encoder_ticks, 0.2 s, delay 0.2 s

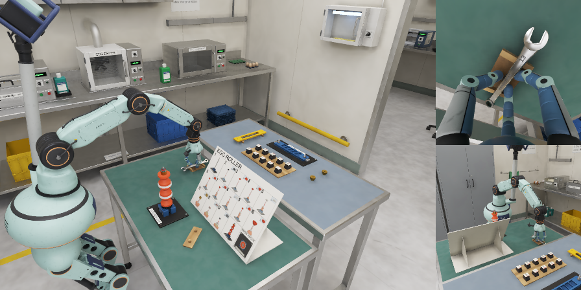R joints -3 55 65 -1 51 -89, 618 31 21, 1 -1 -100, -4 100 -1, 22, tips 0 -19 147, 16 10 147, -16 9 147. Torso joints 262. Base. Camera -50 -1179 902, 49 72 -48, 83 -56 1
2015,2674,2789,2037,2624,1038,22,0,-19,147,16,10,147,-16,9,147,262,0,0,2048

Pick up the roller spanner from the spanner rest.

2015,2674,2790,2037,2624,1038,29,0,-23,147,19,11,147,-20,11,147,262,0,0,2048
